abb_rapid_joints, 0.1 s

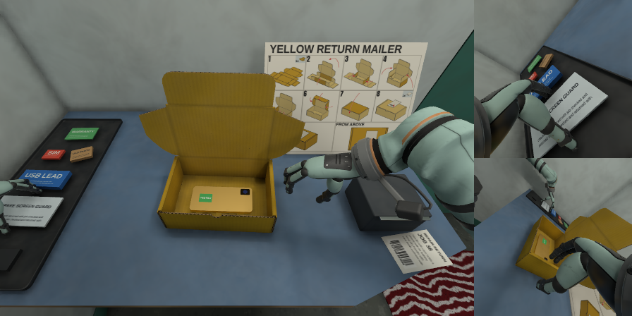R joints 44 51 -12 129 111 -97 22, 427 -129 929, 4 13 -99, 34 93 14, 45, tips 12 11 104, 17 68 106, 4 68 105. L joints -5 72 18 105 88 -66 24, 451 506 821, 0 0 -100, -100 4 0, 81, tips 12 13 102, 18 -91 103, 3 -92 104. Torso joints 171. Base. Head 0 35. Camera 194 1 1285, 67 0 -74, 0 -100 0
T_ROB_R: MoveAbsJ [43.6,50.9,-12.4,128.8,111.1,-97.0,22.5], vmax, fine, tool0;
T_ROB_R: g_MoveTo 45.1;
T_ROB_R: Set_thumb [12.3,10.6,104.5];
T_ROB_R: Set_index [17.2,68.2,105.5];
T_ROB_R: Set_middle [3.8,68.4,105.0];
T_ROB_L: MoveAbsJ [-5.5,71.9,17.7,104.8,88.0,-66.1,23.9], vmax, fine, tool0;
T_ROB_L: g_MoveTo 80.6;
T_ROB_L: Set_thumb [12.4,12.7,102.4];
T_ROB_L: Set_index [18.1,-91.0,103.2];
T_ROB_L: Set_middle [3.2,-92.2,103.8];
Set_torso [171.3];
Set_base [0.0,0.0,0.0];
Set_head [0.1,35.1];

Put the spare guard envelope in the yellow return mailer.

T_ROB_R: g_MoveTo 44.6;
T_ROB_R: Set_thumb [12.4,11.5,104.6];
T_ROB_R: Set_index [17.2,68.6,105.2];
T_ROB_R: Set_middle [3.9,68.4,105.0];
T_ROB_L: MoveAbsJ [-5.3,71.8,17.4,104.5,88.3,-66.0,23.1], vmax, fine, tool0;
T_ROB_L: Set_thumb [12.4,13.3,102.3];
T_ROB_L: Set_index [18.0,-90.3,103.5];
T_ROB_L: Set_middle [3.2,-92.4,103.8];
Set_base [0.1,0.0,0.0];
